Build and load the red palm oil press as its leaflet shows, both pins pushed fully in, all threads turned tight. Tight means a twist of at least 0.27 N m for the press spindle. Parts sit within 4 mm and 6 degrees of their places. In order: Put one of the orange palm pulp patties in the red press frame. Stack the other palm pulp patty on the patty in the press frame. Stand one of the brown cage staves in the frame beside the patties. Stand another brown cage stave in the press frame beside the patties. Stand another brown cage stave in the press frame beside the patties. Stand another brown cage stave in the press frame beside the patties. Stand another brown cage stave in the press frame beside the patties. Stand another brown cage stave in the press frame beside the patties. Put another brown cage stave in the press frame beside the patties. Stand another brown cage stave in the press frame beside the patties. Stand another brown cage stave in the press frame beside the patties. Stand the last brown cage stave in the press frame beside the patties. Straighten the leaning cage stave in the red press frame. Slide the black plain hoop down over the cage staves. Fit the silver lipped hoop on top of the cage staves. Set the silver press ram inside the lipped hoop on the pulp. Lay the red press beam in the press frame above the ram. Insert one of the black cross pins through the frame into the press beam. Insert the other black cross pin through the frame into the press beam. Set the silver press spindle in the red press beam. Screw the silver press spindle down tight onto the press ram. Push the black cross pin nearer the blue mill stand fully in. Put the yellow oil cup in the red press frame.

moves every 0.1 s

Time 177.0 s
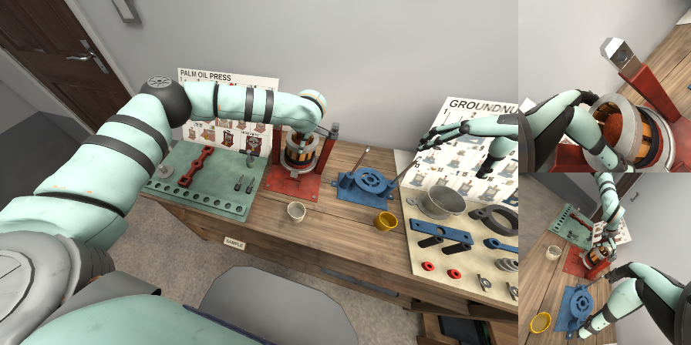C554 R591568306500600499432500573080t513490603i518589604m503590605e632547226 L531603358496600502471500404081t513520598i518403599m503403602e453544325 E518546

Lt498502499i500499499m500499499
Lt500502499i500499499m500499499
Lt504502498i500498499m500498499
Lt501503497i500497498m500498498
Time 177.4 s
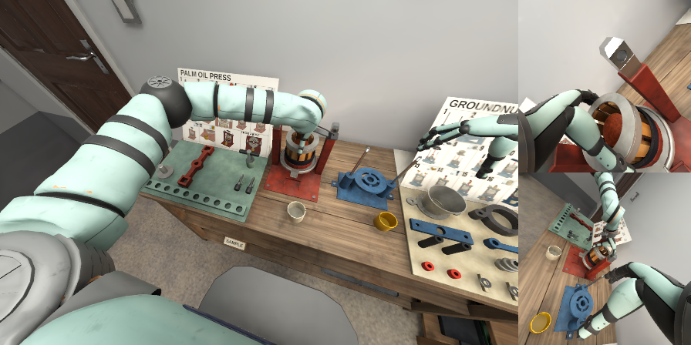C554 R591568307500600499432500573080t513490603i518589604m503590605e632547226 L531603358496600501471500404081t514523597i518401597m503401600e453544325 E518546

Lt499502498m500498498
Lm500499499
Li500501501
Li500503502
Li500504502
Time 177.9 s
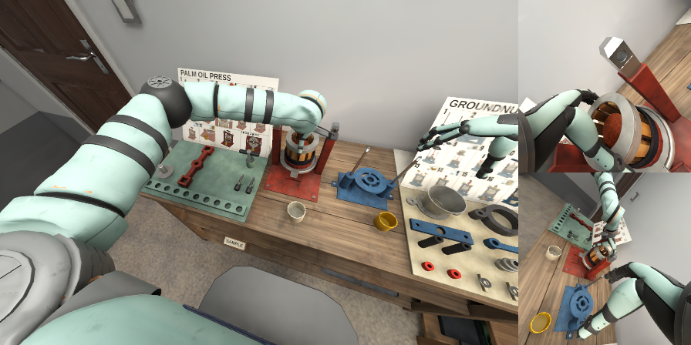C554 R591568306500600499432500573080t513490603i518589604m503590605e632547226 L531603358496600502471500404081t512524595i518400597m503400599e453544325 E518546

Li500503502
hold
hold
Le500509501
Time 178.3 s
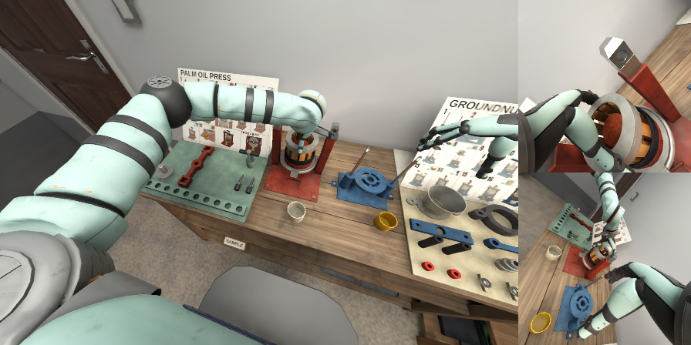C554 R591568306500600499432500573080t513490603i518589604m503590605e632546226 L531603358496600502471500404081t512525595i518402598m503400599e453544325 E518546

L499499499t500499500e498526500
Le498539498
Le500542494
Le503543491
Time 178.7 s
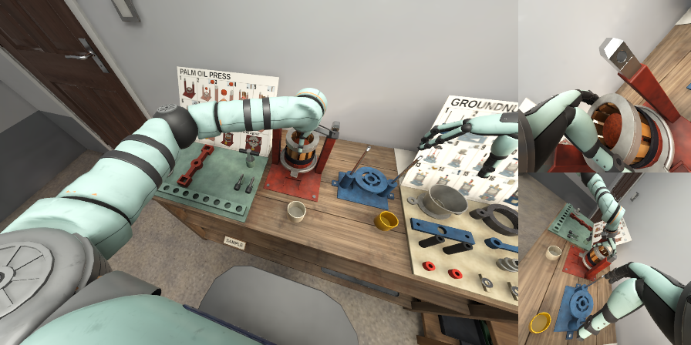C554 R590567306500600499432500573080t513490603i518589604m503590605e632546226 L532602357496600501471500404081t511523595i518402598m503400599e451558324 E518546

Li499502501e506543489
Le510542486
Lt500501500e513540483
Le510526487
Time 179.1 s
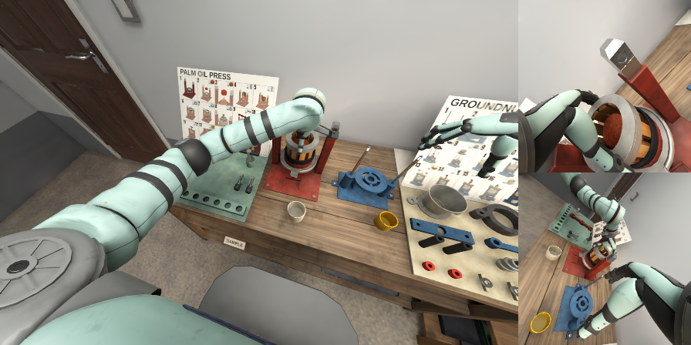C554 R590567306500600499432500573080t513490603i518589604m503590605e632546226 L531602357496600501471500404081t512524595i517403599m503400599e455576318 E518546

L498500499t500501500i500501500
hold
hold
L498486500t501500500i500496498m500503502
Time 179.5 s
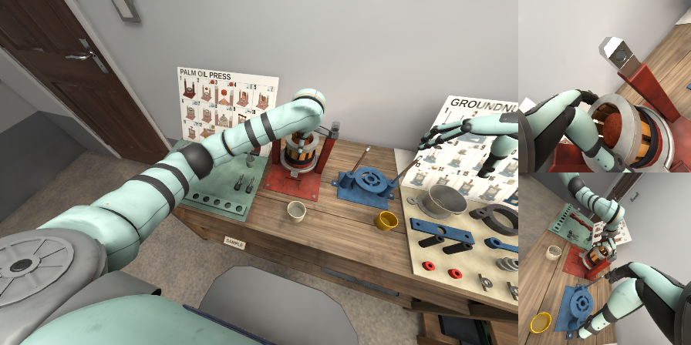C554 R590567306500600499432500573080t513490603i518589604m503590605e632546226 L531602357496600501471500404081t512524595i517403598m503400599e456578317 E518546

L496474501500499500500i500495498m500509505
L488472503500497500500m500512506
L478474506500495500500m500512505
L465480511500493499500m500511502
